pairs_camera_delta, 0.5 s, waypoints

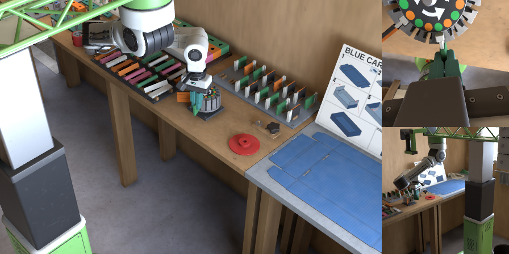R 20 -80 1748, 2 76 65, 91 26 -32, 7. Base. Camera 1161, -1 -76 -65

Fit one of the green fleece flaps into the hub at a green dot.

position x=+0 y=+9 z=+8 rotation rx=+0.1 ry=-0.1 rz=+0.0 grip=+11 | base forward=+0 left=+0 turn_left=+0.0
